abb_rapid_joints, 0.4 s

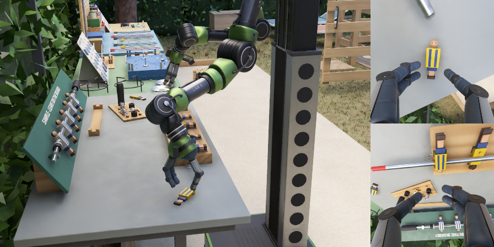R joints -19 -24 122 -45 -92 -67, 379 -217 996, 38 -1 -93, 0 100 -1, 38, tips 0 -28 146, 12 27 147, -12 27 146. L joints 33 16 63 -38 -92 -69, 414 523 872, 0 0 -100, -78 63 0, 46, tips 0 32 146, 12 -31 147, -12 -31 146. Torso joints 810. Base. Camera 566 1732 1514, -12 -93 -35, -99 14 -3
T_ROB_R: MoveAbsJ [-19.4,-24.1,121.7,-44.9,-92.0,-66.6], vmax, fine, tool0;
T_ROB_R: g_MoveTo 38.0;
T_ROB_R: Set_thumb [0.0,-28.1,145.6];
T_ROB_R: Set_index [11.5,27.1,146.9];
T_ROB_R: Set_middle [-11.5,26.8,146.5];
T_ROB_L: MoveAbsJ [33.5,15.7,62.7,-37.9,-92.0,-69.0], vmax, fine, tool0;
T_ROB_L: g_MoveTo 45.7;
T_ROB_L: Set_thumb [0.0,32.2,145.6];
T_ROB_L: Set_index [11.5,-30.6,146.5];
T_ROB_L: Set_middle [-11.5,-30.7,146.4];
Set_torso [810.5];
Set_base [0.0,0.0,0.0];

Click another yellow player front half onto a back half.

T_ROB_R: g_MoveTo 38.5;
T_ROB_R: Set_thumb [0.0,-28.2,145.5];
T_ROB_R: Set_index [11.5,27.4,146.9];
T_ROB_R: Set_middle [-11.5,26.9,146.4];
T_ROB_L: MoveAbsJ [33.6,18.5,53.1,-37.8,-87.0,-64.6], vmax, fine, tool0;
T_ROB_L: g_MoveTo 45.8;
T_ROB_L: Set_thumb [0.0,31.7,144.9];
T_ROB_L: Set_index [11.5,-30.8,146.5];
T_ROB_L: Set_middle [-11.5,-30.6,146.4];
